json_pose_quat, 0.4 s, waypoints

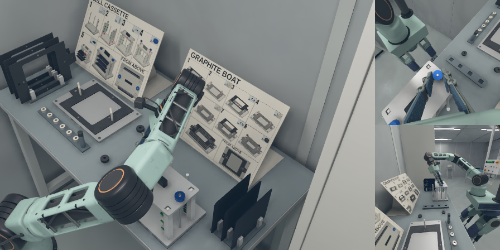R 401 20 191, -45 24 -86, 46 89 1, 27. Base. Camera 4 -714 1135, 44 56 -70, 79 -61 1
{"arm": {"position": [0.401, 0.020, 0.191], "rotation": [0.255, -0.230, -0.937, -0.066], "gripper": 0.027}, "base": [0.000, 0.000, 0.000]}

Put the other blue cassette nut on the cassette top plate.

{"arm": {"position": [0.401, 0.020, 0.189], "gripper": 0.040}}
